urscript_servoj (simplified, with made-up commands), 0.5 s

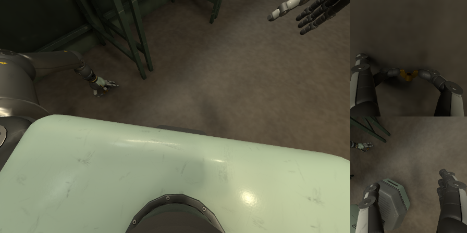R joints 151 52 -126 103 -71 45 -149, 514 -253 545, 15 38 -91, 42 -86 -29, 126, tips 0 -75 145, 23 74 147, 0 74 147, -23 74 147. L joints 75 56 -121 55 -47 16 67, 501 579 6, 1 -1 -100, -86 51 -2, 34, tips 0 28 129, 23 -91 138, 0 -24 130, -23 -93 138. Torso joints 46. Base. Head 9 69. Camera 107 9 746, 35 5 -93, 15 -99 0
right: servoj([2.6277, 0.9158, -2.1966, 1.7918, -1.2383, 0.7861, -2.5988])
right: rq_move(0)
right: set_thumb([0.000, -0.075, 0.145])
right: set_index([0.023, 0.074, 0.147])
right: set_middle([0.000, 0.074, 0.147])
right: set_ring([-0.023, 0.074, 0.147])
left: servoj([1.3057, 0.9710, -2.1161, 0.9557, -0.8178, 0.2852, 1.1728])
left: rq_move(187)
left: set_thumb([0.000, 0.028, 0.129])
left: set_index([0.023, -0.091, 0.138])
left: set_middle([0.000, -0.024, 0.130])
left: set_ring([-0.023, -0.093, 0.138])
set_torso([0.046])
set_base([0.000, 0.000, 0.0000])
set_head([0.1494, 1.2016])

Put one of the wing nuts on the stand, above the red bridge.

left: servoj([1.3745, 1.0229, -2.1056, 1.0511, -0.8810, 0.2324, 1.1744])
left: rq_move(221)
left: set_thumb([0.000, 0.025, 0.128])
left: set_index([0.023, -0.095, 0.136])
left: set_middle([0.000, -0.020, 0.129])
left: set_ring([-0.023, -0.095, 0.135])
set_base([0.000, 0.000, -0.0002])
